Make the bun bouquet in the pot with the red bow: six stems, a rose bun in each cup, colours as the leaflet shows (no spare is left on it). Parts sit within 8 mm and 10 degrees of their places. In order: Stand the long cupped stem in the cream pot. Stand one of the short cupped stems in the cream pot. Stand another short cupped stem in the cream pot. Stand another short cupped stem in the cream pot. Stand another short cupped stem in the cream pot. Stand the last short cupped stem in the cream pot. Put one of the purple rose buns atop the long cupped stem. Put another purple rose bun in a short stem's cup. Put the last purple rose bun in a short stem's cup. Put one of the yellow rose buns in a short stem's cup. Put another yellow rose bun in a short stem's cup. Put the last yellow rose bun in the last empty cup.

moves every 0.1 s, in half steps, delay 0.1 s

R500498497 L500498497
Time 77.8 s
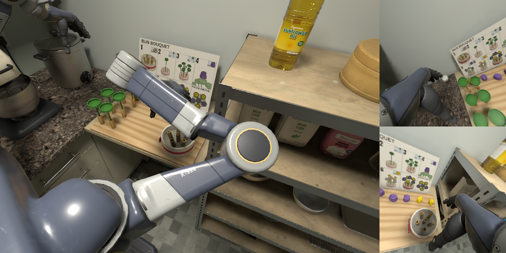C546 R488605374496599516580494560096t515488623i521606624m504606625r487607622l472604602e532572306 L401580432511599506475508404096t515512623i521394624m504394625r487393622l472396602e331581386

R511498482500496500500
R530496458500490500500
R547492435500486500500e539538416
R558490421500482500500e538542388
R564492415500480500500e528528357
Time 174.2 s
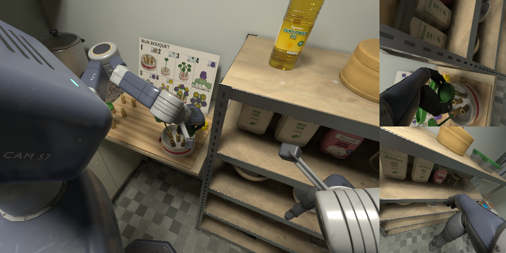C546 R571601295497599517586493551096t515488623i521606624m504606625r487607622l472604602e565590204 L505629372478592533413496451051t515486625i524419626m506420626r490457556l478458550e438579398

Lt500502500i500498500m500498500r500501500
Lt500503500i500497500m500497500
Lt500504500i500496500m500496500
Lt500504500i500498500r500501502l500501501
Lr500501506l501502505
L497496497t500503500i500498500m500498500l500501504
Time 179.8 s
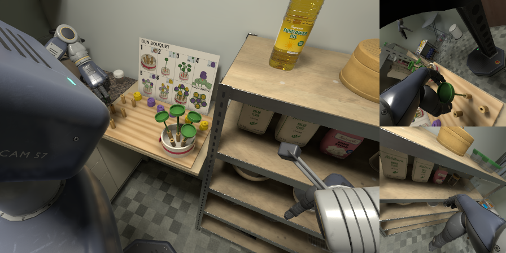C546 R571601295498599517586493551096t515488623i521606624m504606625r487607622l472604602e565590205 L418623409513599512433500574050t515486624i524421625m506421625r490459557l479460552e367596361

hold
L499498498r499499499l500499499
hold
L502498496500502500500
L512492490502504499500
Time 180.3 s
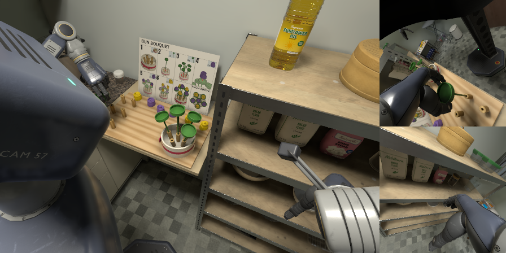C546 R571601295498599517586493551096t515488623i521606624m504606625r487607622l472604602e565590205 L418622409513599512434500575050t515486625i524421625m506421625r490458556l478459551e367596361

L527486479503508497500
L551486461506516498500e501500502
L572486446509524498500e505496509
L584486438511528498500e510498518
Re497496497 L589488434510528497500e517500525
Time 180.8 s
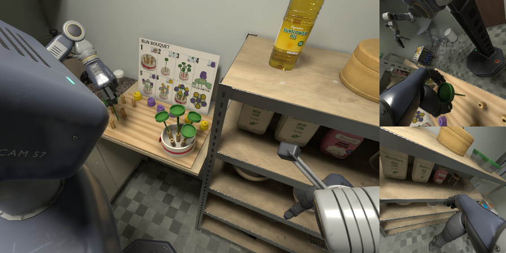C546 R570602295498599517586493551096t515488623i521606624m504606625r487607622l472604602e565590205 L431619400516598515445496583050t515486625i524421625m506421625r490458556l478459551e368596362

L590488436510528497500e523492533
L588488437510528497500e525490539
L587488436510528497500e536488548
L590488436509528495500e548484556
L590488439510528497500e554476559
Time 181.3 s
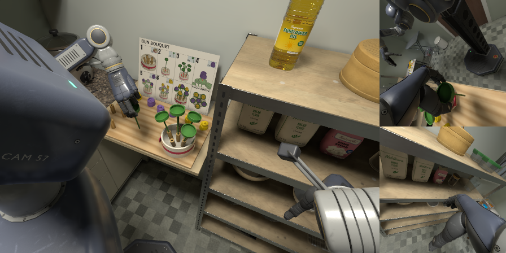C546 R571601295498599517586493551096t515488623i521606624m504606625r487607622l472604602e565589204 L456616383523595519469488594050t515486625i524421625m506421625r490458556l478459551e374593372

L588490440510528497500e566474562
L588490446510528497500e578472562
L583496455509526495500e578474554
L560506472507518496500
L536514487505510496500
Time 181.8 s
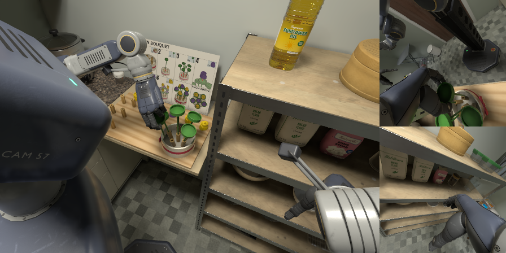C546 R571602295497599517586493551096t515488623i521606624m504606625r487607622l472604602e565589204 L481614369530593522494479598050t515486625i524421625m506421625r490458556l478459551e396585390

L515512495
hold
hold
hold
hold
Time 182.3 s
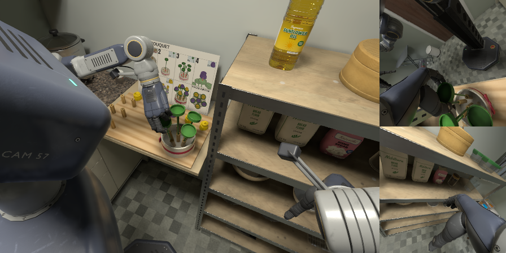C546 R571601295498599517586493551096t515488623i521606624m504606625r487607622l472604602e564589204 L483616368532592522496478598050t515486625i524421625m506421625r490458556l478459551e398586391

hold
hold
hold
L500504500
L503510503501500502500
L503510503
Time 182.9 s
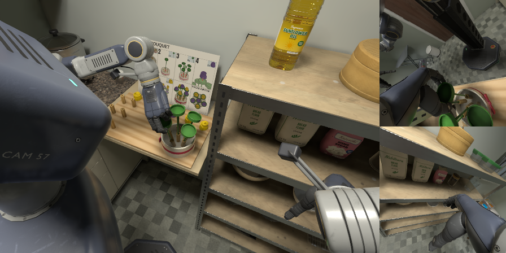C546 R571601295497599517586493551096t515488623i521606624m504606625r487607622l472604602e565589204 L484617369532592522496478597050t515486625i524421625m506421625r490458556l478459551e399586391

L503510503
L501512502
L500512500
L500510500
L500510500
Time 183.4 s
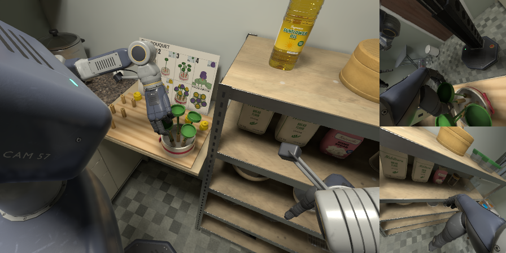C546 R571601295497599517586493551096t515488623i521606624m504606625r487607622l472604602e565589204 L485620369531592522496478597050t515486625i524421625m506421625r490458556l478459551e399588391

hold
hold
hold
L500516503e500504500
L504532507e497510500
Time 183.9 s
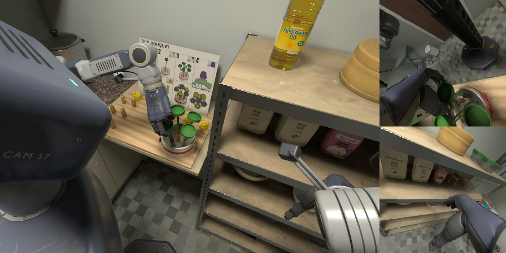C546 R571601295497599517586493551096t515488623i521606624m504606625r487607622l472604602e564589204 L485623370531592522496478597050t515486625i524421625m506421625r490458556l478459551e399589391

L504538507
L504534507
L501518504502500499500
hold
L497500497
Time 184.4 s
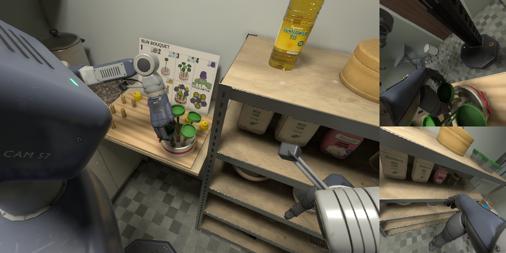C546 R571601295497599517586493551096t515488623i521606624m504606625r487607622l472604602e565589204 L486630372532592523496478597050t515486625i524420625m506421625r490458556l478459551e399593391

hold
Lt501491499i499504500m500504499r500499500
Lt500497500i500501500m500501500
Lt500501500i500499500m500499500r500501500
Lt500502500i500498500m500498500r500501500
Lt500503500i500497500m500497500
Lt500504500i500496500m500496500
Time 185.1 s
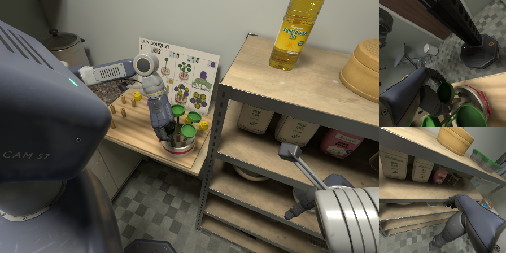C546 R571601295497599517586493551096t515488623i521606624m504606625r487607622l472604602e565589204 L486630371532592523495477597054t515488625i524418625m506419626r490458556l478459551e399593391

Lr500501502l500501501
Li500499500r500502503l500502505
L499496498t500502500i500498500m500497500r500501506l500501504
L496480495t500502500m500498500r500500504
L492464494t500496500i500504500m500504500r500500506l501500505
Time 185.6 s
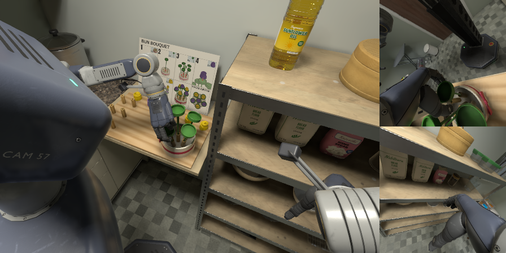C546 R571601295497599517586493551096t515488623i521606624m504606625r487607622l472604602e565589204 L486630372532592523495477597062t515492625i524415625m506415625r490460560l478461555e399593391

L487464500500496500500t500496500i500503500m500503500r500500504
L482472510499494498500t500498500i500503500m500503500r500500503e484486490
L472476535497488497500t500499500m500502500e469496482
L460480558493482495500t500494499i499504500m500504499r500500499l500500499e458506476
L455486576493480495500t500499500i500501500m500501500r500499500l501500500e455516473
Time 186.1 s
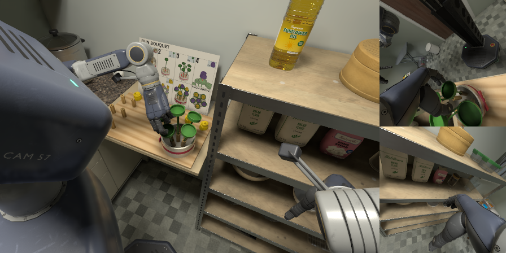C546 R571602295497599517586493551096t515488623i521606624m504606625r487607622l472604602e565589204 L481621377531592524488479597056t515489625i524418625m506418626r490460566l479461560e392590387

L454492587495476494500r500500501e461516473
L456502593495474494500t500502500r500500501l500500501e469514476
L459514593493474495500e481518484
L463526592496474495500e487524488
L468534591496474495500e493524492
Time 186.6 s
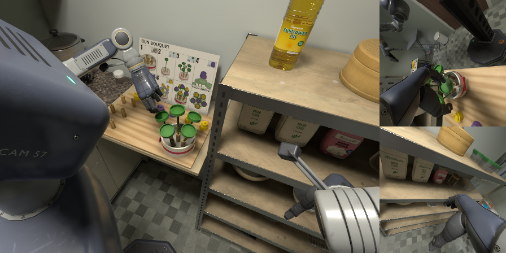C546 R571602295497599517586493551096t515488623i521606624m504606625r487607622l472604602e565589204 L469622402531592525465487593054t515488624i524419625m506419626r490460566l479461560e384596381

L474542589496472495500e500522497
L477550586496472495500e507526502
L477550586498474494500e508522503
L478552585498474494500
L480552584496474495500
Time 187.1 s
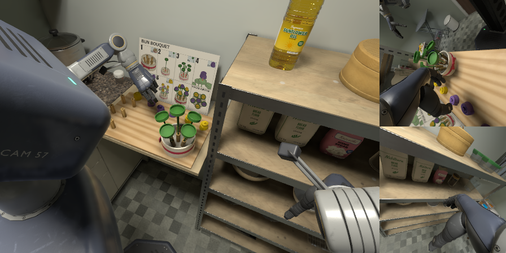C546 R571601295498599517586493551096t515488623i521606624m504606625r487607622l472604602e565589204 L462635427529591528442494581054t515488624i524419625m506419626r490460566l479461560e386603382

L480554584497474497500
L478554582499474496500e527516516
L480554578499474496500e529514515
L484550558497480497500e529512515
L492542536499488498500
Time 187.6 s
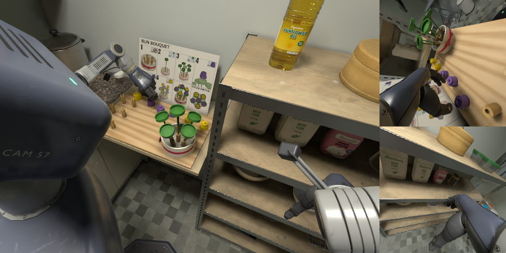C546 R571601295498599517586493551096t515488623i521606624m504606625r487607622l472604602e564589204 L457650450526592531424499565054t515488624i524419625m506419626r490460566l479461560e394607386

L497524515502494499500
hold
hold
hold
hold
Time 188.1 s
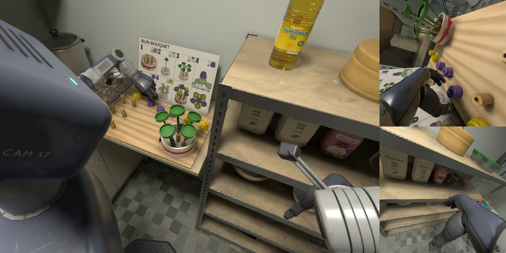C546 R570601295498599517586493551096t515488623i521606624m504606625r487607622l472604602e564589204 L456655453525591532422500562054t515488624i524419625m506419626r490460566l479461560e395609386

L499498498
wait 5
L500498497
hold
hold
L500512497t500499500m500501500
L502524499t500494500i500502500m500503499r500500499l500500499
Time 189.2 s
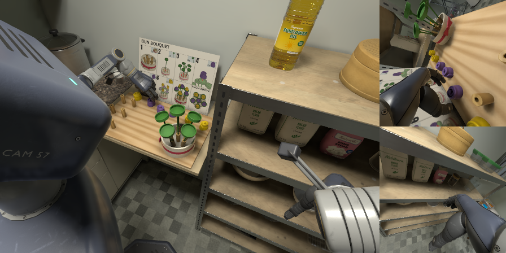C546 R571601295498599517586493551096t515488623i521606624m504606625r487607622l472604602e565589204 L456656453525591532422500562054t515488624i524419625m506419626r490460566l479461560e395609386

L502530499t500497500m500502500r500500499
L500526497t500496500i500503500m500502500
L499516498i500503500m500503500r500500501l501500500
L499506498t500489500i500511500m500511500
Lt500498500i500502500m500501500r499500500
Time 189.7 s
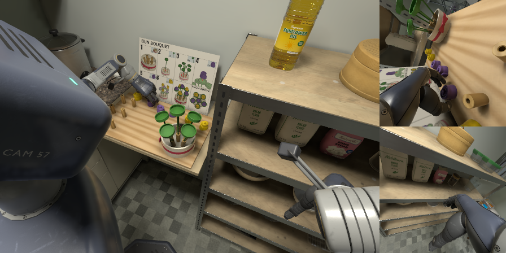C546 R571601295498599517586493551096t515488623i521606624m504606625r487607622l472604602e565589204 L456662453525591532422500562044t515483624i524423625m506423625r490460566l479461559e396612386

Lt500494499i499503499m500502499r500500497l500500498
Lm500501499
Lt500494499i500504499m500504499r500500497l500500497
Lt500496500m500503500r500500497
L500496497i500503500r500500497l500500498
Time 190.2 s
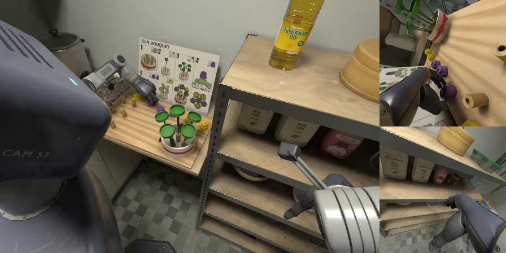C546 R571601295498599517586493551096t515488623i521606624m504606625r487607622l472604602e565589204 L456662453525591532422500562035t515478624i524427625m506427625r490460563l479461556e397612386

L500482497l500499498
L499470498t501495499r500499498
L499466498t501494499i500503500m500503500l500499499
L500470497e497480505
L500482497
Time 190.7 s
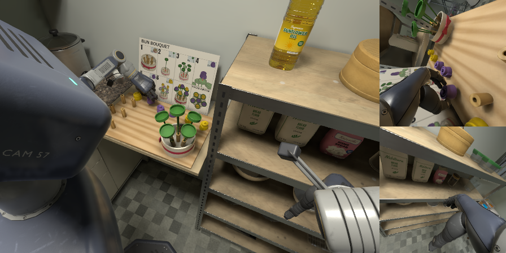C546 R571601295498599517586493551096t515488623i521606624m504606625r487607622l472604602e564589204 L456655453525591532422500562034t515477624i524428625m506428625r490459560l478459554e396609387

L497492497
L499498498499502498500
L499498498
L500498497500500500500
Li499504499m500503499r500499499
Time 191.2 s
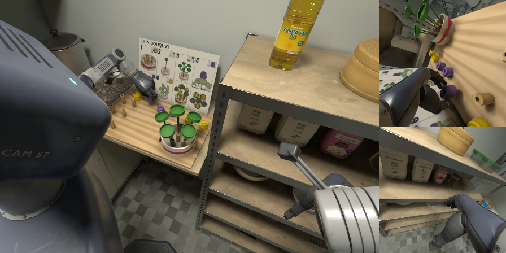C546 R571601295498599517586493551096t515488623i521606624m504606625r487607622l472604602e564589204 L456655453526591531422500563033t515477624i524428625m506428626r490459560l478459554e396608387

hold
L500494494
L510478481
L518456463500502500500
L528440444
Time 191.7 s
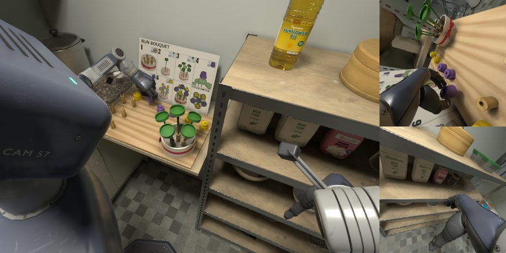C546 R571601295498599517586493551096t515488623i521606624m504606625r487607622l472604602e564589204 L459650450526591531422500563032t515477624i523429625m506429625r490458559l478459554e393608385

L536432429500502500500e469480485
L541428422500504500500
L541428422
L541430422499504498500
L541430422e490470498
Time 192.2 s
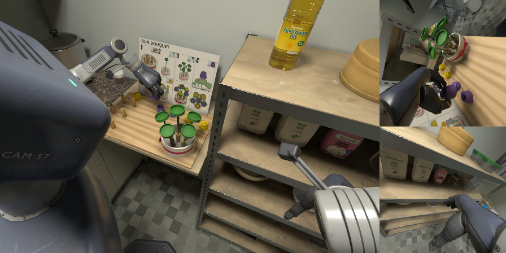C546 R571601295497599517586493551096t515488623i521606624m504606625r487607622l472604602e565589204 L469631429526591531424500565032t515476624i523429625m506429625r490458559l478459554e386603382

L543430424499504498500e493462501
L540432424500504500500
L541432422
L543432421499504498500e508458509
L544436420499504498500
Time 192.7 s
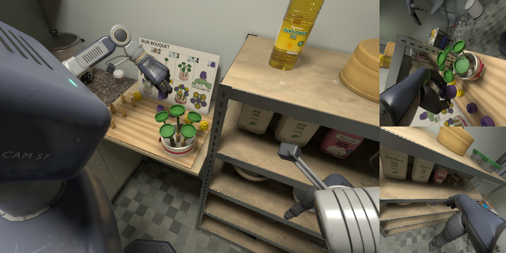C546 R571601295498599517586493551096t515488623i521606624m504606625r487607622l472604602e565589204 L481612408527592530426500567032t515476624i523429625m506430625r490458559l478459554e386592383

L544444417t499495499i500502500
L547460414500504500500e524466516
L546478415e523470514
L536502435499502498500e516484510
L520518459499502498500
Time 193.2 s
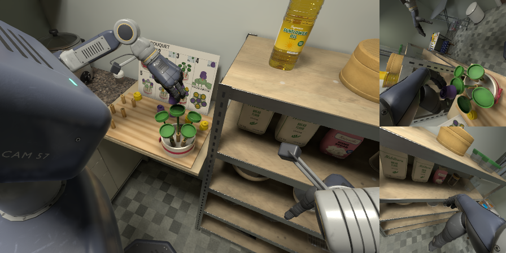C546 R571602295497599517586493551096t515488623i521606624m504606625r487607622l472604602e565589204 L493604388527592529428500569032t514476624i523429625m506429625r490458559l478459554e390584386

L507514481
hold
hold
hold
hold
hold
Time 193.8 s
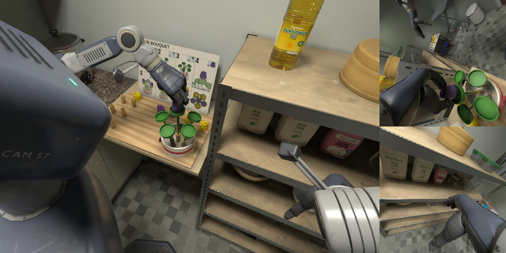C546 R571601295497599517586493551096t515488623i521606624m504606625r487607622l472604602e565589204 L495606384528592528428500569032t514476624i523429625m506429625r490458559l478459554e392584387

Lt501495499m500503499
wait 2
L499500498
hold
L497502500
hold
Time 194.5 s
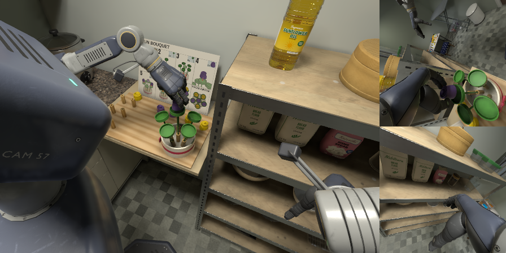C546 R571601295497599517586493551096t515488623i521606624m504606625r487607622l472604602e565589204 L495606384528592528428501569031t515476624i523429625m506430625r490458559l478459554e391584387

hold
hold
L496504501499500498500
L494510505
L494514505499500498500
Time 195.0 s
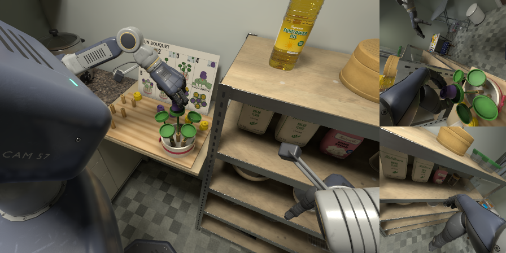C546 R571601295497599517586493551096t515488623i521606624m504606625r487607622l472604602e565589204 L494608385529592528428501569031t515476624i523429625m506430625r490458559l478459554e391586386

L495514504499500498500
L497514500499500498500
L499516496t501497500m500502500
L499512496t500499500i500501500m500501500
L500506497t500501500i500499500m500499500
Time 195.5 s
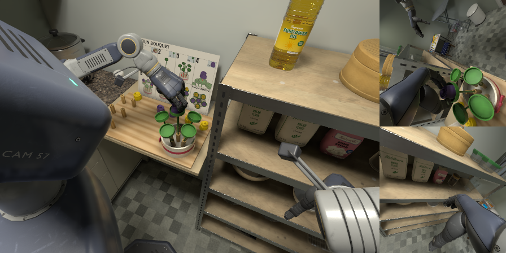C546 R571601295497599517586493551096t515488623i521606624m504606625r487607622l472604602e565589204 L494612386529592527428503569032t515476624i523429625m506430625r490458559l478459554e390589386

Lt500502500i500497500m500497500
Lt500503500i500496500m500496500
L499500498t500504500i500495500m500496500
Lt500505500m500496500r500501503l500501502
Lt500505500m500497500r500501505l501501504
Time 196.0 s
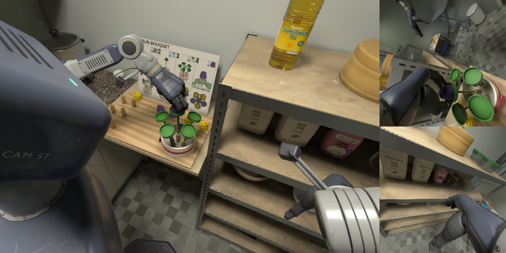C546 R571601295497599517586493551096t515488623i521606624m504606625r487607622l472604602e565589204 L494613386529592527428503569042t515481624i523423625m507424625r490459560l478460554e390590386

Li500499500m500498500
L499496498t500504500i500497500m500497500r500501503l501501503
L497480500r500500502l500500502e503480500
L498466504t500503500i500497500m500497500r500500502
L497466515498500501500l500500501
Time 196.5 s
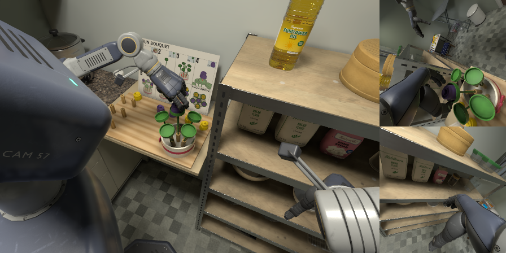C546 R571601295497599517586493551096t515488623i521606624m504606625r487607622l472604602e565589204 L494609386529592527428503569051t515486624i524420625m507420625r490459565l479461559e390587386

L498472528
L498478552497504503500
L496486572496506501500e527500516
L492510583497506503500e527510516
L490536583497506505500e526516515
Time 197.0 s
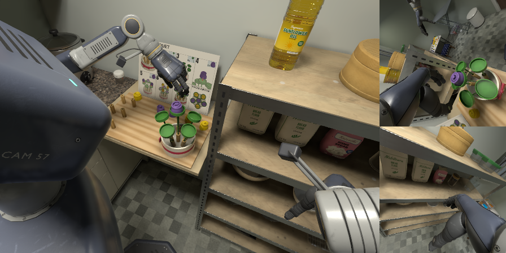C546 R571601295497599517586493551096t515488623i521606624m504606625r487607622l472604602e565589204 L493605402528593523431504572053t515487624i524419625m507419625r490460566l479461560e396587390

L487558577497506505500e526524515
L483570573497506505500e523532512
L482578568500508506500e526534512
L484584564500508506500e528534511
L487588556500508506500e530530511
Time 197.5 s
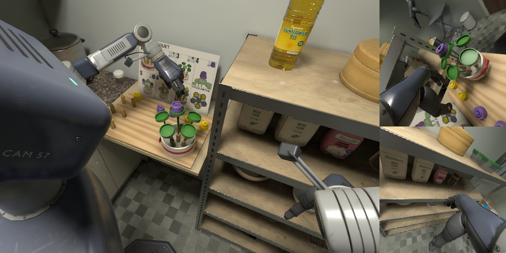C546 R571601295498599517586493551096t515488623i521606624m504606625r487607622l472604602e564589204 L489625422525595518436503577053t515487624i524419625m507419625r490460566l479461560e403595393

L488592547498508507500e532528509
L487594540500508506500e529532506
L489594533500506506500e532532507
L491580523500504506500
L495560512500504503500
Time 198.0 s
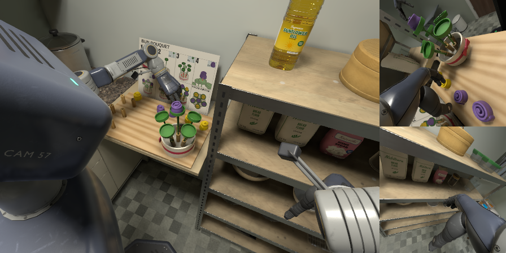C546 R571601295498599517586493551096t515488623i521606624m504606625r487607622l472604602e564589204 L487649433521597515441501580053t515487624i524419625m507419625r490460566l479461560e410602394

L495532504
hold
hold
hold
hold
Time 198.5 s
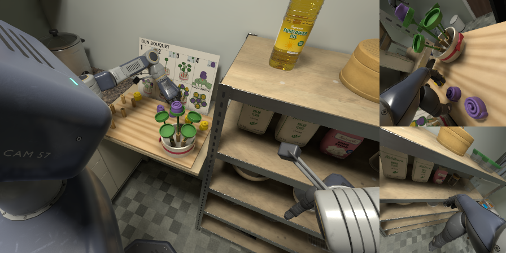C546 R571601295498599517586493551096t515488623i521606624m504606625r487607622l472604602e564589204 L486655434521597514442501581053t515487624i524419625m507419625r490460566l479461560e412606394

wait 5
L500496497
hold
L499498498
hold
L499502498t500499500
L500514497t501494500i500502500m500502500r500500499l500500499
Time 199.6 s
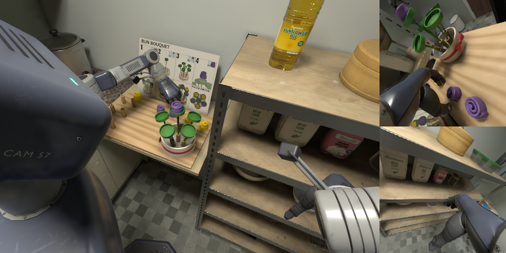C546 R571601295497599517586493551096t515488623i521606624m504606625r487607622l472604602e564589204 L486654434521597514442500581053t515487624i524419625m507419625r490460566l479461560e412606395

L502526499503500500500t500498500r500500501l501500500
L502530499t500496500i500502500m500502500r500500499l500500499
L502526499t500497500i500504500m500504500r500500501l500500501
L500516500t500490500i500512500m500512500
L499506498t500499500i500503500m500502500
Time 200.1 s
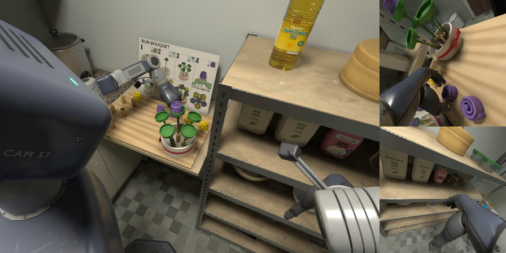C546 R571601295497599517586493551096t515488623i521606624m504606625r487607622l472604602e564589204 L487661434521597515442500581043t515481624i524423625m507423625r490460566l479461560e413609394

Lt500495499i500502499m500502499r500500498l500500498
L499500498t501494499r500500497l501500497
Li500502500m500502500r500500497
Lt500496500r500500497l501500497
Li500503500m500502500r500500497
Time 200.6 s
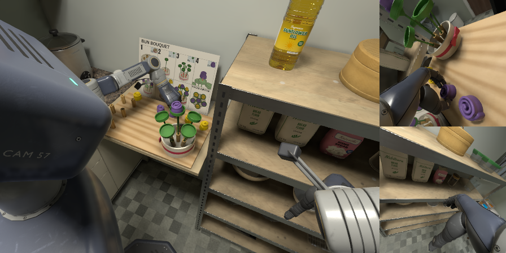C546 R571601295498599517586493551096t515488623i521606624m504606625r487607622l472604602e564589204 L487662434521597515442499581036t515477624i524426625m507427625r490460563l479461557e413609394

L500498497t500496499i500504499m500503499r500500497l500500498
L500484497t500495499r500499498l500499498
L499470498e497482503
L499466498e497480503
L497470497e497482503
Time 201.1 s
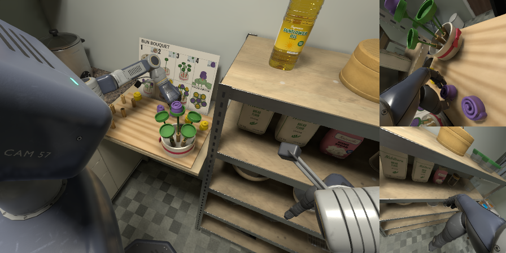C546 R571601295497599517586493551096t515488623i521606624m504606625r487607622l472604602e564589204 L487658434521597516442499581034t515477624i524428625m507428625r491459560l479460554e413607394

L497482497
hold
hold
hold
hold
L490472488502504499500
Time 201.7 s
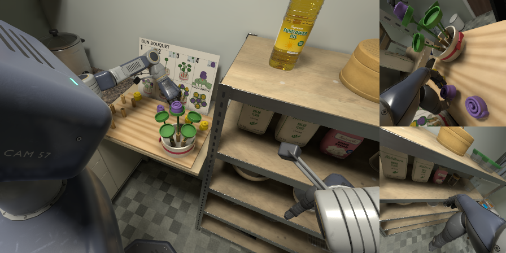C546 R571601295497599517586493551096t515488623i521606624m504606625r487607622l472604602e564589204 L487655434521597515442500581034t515477624i524428625m507428625r491459560l479460554e412605395

L476446476503508497500
L466428463506514498500
L461420455507518496500e455470488
L464418443507520496500e452466484
L469422434506520498500e456470483
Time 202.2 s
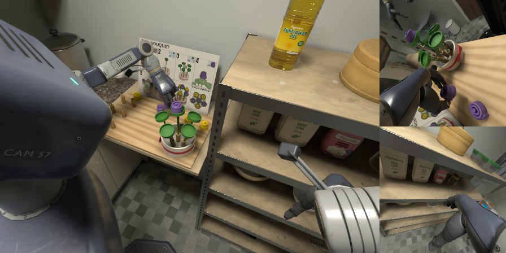C546 R571601295498599517586493551096t515488623i521606624m504606625r487607622l472604602e564589204 L481641427525595517450497587033t515477624i524428625m507428625r491459560l479460554e403601392

L474428427507520499500e462472483
L479432423509520498500
L482438418509520498500
L487446411509520498500e473480484
L491460404509520498500e476488484
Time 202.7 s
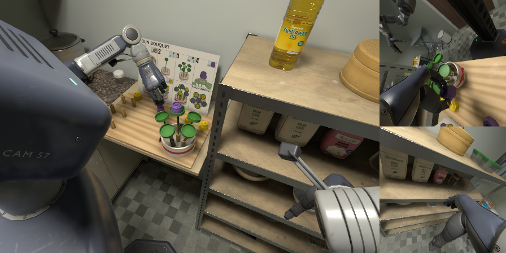C546 R571601295497599517586493551096t515488623i521606624m504606625r487607622l472604602e565589204 L474620405531593521469489594033t515476624i524428625m507428625r491459560l479460554e390592386

L498474399509520498500e480492486
L508488398507520496500e491494492
L519498399507520496500e501500502
L534504407509520498500t501496499i499502500r499499499e523494517
L544508422507518496500e538490525
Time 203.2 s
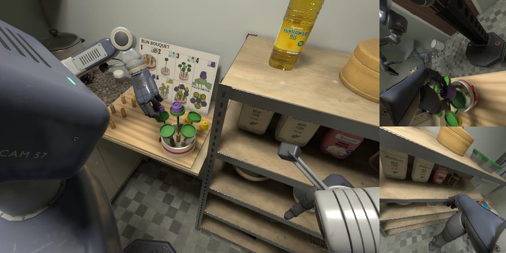C546 R571602295497599517586493551096t515488623i521606624m504606625r487607622l472604602e565589204 L476615378537590523487481597033t515476624i524428625m507428625r491459560l479460554e389590385

L541516449505514496500
L527520474503508497500
L512514490
hold
hold
